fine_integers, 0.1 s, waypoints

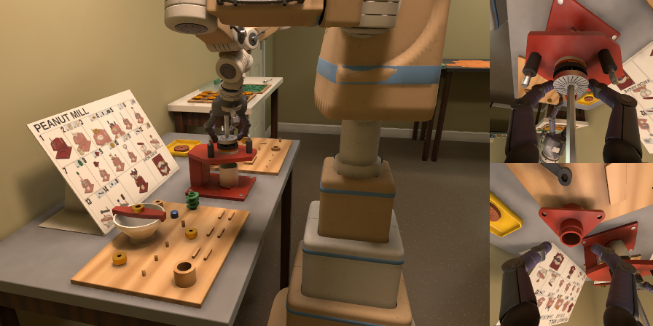R 441 -176 125, 21 37 -91, -87 49 0, 64, tips 0 -40 146, 0 40 146. L 360 17 161, 21 -39 -90, 88 48 0, 50, tips 0 33 145, 0 -34 146. Base. Camera 64 969 478, 23 -90 -37, -97 -24 -2
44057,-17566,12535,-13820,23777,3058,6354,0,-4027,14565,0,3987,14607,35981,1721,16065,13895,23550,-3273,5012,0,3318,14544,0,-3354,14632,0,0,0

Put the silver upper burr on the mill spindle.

43976,-17560,12564,-13826,23783,3048,6404,0,-4052,14567,0,4021,14610,35886,1737,15720,13890,23545,-3281,3538,0,539,13649,0,765,13035,0,-1,-3
